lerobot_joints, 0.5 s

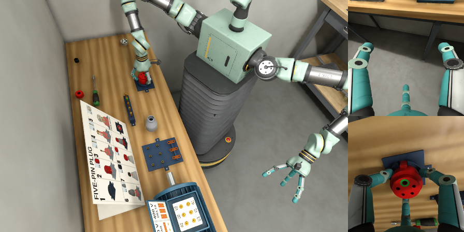R joints -46 130 17 137 97 -54 63, 327 -311 46, 0 0 -100, 92 39 0, 62, tips 0 -39 146, 34 20 146, -33 18 146. L joints 43 119 -94 121 -65 -13 -91, 296 575 68, 76 3 -65, 24 -94 24, 142, tips 0 82 147, 71 -41 147, -71 -41 147. Torso joints 306. Base. Camera 849 401 992, -42 -36 -84, -72 70 6
{"right_j1.pos": -46.0, "right_j2.pos": 129.8, "right_j3.pos": 16.8, "right_j4.pos": 136.8, "right_j5.pos": 97.4, "right_j6.pos": -53.8, "right_j7.pos": 62.6, "right_grip.pos": 43, "right_thumb_x.pos": 0.0, "right_thumb_y.pos": -39.0, "right_thumb_z.pos": 146.3, "right_index_x.pos": 34.5, "right_index_y.pos": 19.9, "right_index_z.pos": 146.2, "right_middle_x.pos": -33.1, "right_middle_y.pos": 18.2, "right_middle_z.pos": 146.1, "left_j1.pos": 42.7, "left_j2.pos": 118.5, "left_j3.pos": -94.0, "left_j4.pos": 121.5, "left_j5.pos": -64.7, "left_j6.pos": -13.5, "left_j7.pos": -90.6, "left_grip.pos": 100, "left_thumb_x.pos": 0.0, "left_thumb_y.pos": 82.0, "left_thumb_z.pos": 146.6, "left_index_x.pos": 71.1, "left_index_y.pos": -41.1, "left_index_z.pos": 146.5, "left_middle_x.pos": -71.1, "left_middle_y.pos": -41.1, "left_middle_z.pos": 146.5, "t1.pos": 306.4, "forward.pos": 0.0, "left.pos": 0.0, "turn_left.pos": 0.0}

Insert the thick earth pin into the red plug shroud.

{"right_j1.pos": -36.7, "right_j2.pos": 130.1, "right_j3.pos": 15.8, "right_j4.pos": 137.5, "right_j5.pos": 108.7, "right_j6.pos": -56.9, "right_j7.pos": 56.8, "right_grip.pos": 51, "right_thumb_x.pos": 0.0, "right_thumb_y.pos": -44.0, "right_thumb_z.pos": 146.3, "right_index_x.pos": 38.4, "right_index_y.pos": 22.5, "right_index_z.pos": 146.1, "right_middle_x.pos": -38.1, "right_middle_y.pos": 22.2, "right_middle_z.pos": 146.1, "left_j1.pos": 42.5, "left_j2.pos": 118.5, "left_j3.pos": -93.9, "left_j4.pos": 121.5, "left_j5.pos": -64.6, "left_j6.pos": -13.5, "left_j7.pos": -90.7, "left_grip.pos": 100, "left_thumb_x.pos": 0.0, "left_thumb_y.pos": 82.0, "left_thumb_z.pos": 146.6, "left_index_x.pos": 71.1, "left_index_y.pos": -41.1, "left_index_z.pos": 146.5, "left_middle_x.pos": -71.1, "left_middle_y.pos": -41.1, "left_middle_z.pos": 146.5, "t1.pos": 306.6, "forward.pos": 0.1, "left.pos": -0.3, "turn_left.pos": 0.0}
